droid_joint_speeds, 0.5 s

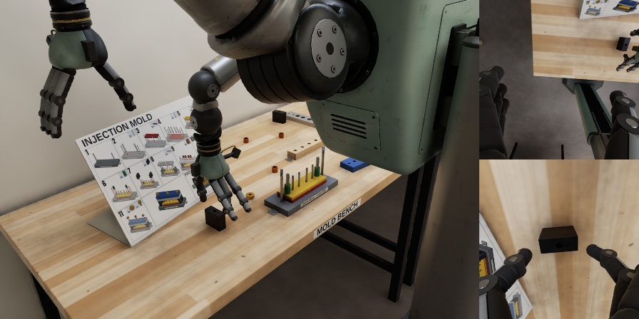R joints 87 -4 -117 80 -63 3 -7, 475 62 76, -2 0 -100, -100 -2 2, 69, tips 0 -44 145, 23 103 129, 0 43 147, -23 100 131. L joints -16 136 23 119 -65 37 -126, 438 350 413, 0 0 -100, 0 -100 0, 126, tips 0 76 145, 23 -74 147, 0 -74 147, -23 -74 147. Torso joints 878. Base. Camera -246 626 655, 66 -60 -45, -69 -72 -4

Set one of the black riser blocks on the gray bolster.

[-0.06, -0.02, -0.04, -0.05, 0.04, -0.04, -0.03, 0.45, 0.000, 0.000, 0.000, 0.000, 0.000, 0.000, 0.000, 0.000, 0.000, 0.000, 0.000, 0.000, 0.00, 0.00, 0.00, 0.00, 0.00, 0.00, 0.00, 0.00, 0.000, 0.000, 0.000, 0.000, 0.000, 0.000, 0.000, 0.000, 0.000, 0.000, 0.000, 0.000, 0.000, 0.000, 0.000, 0.000]
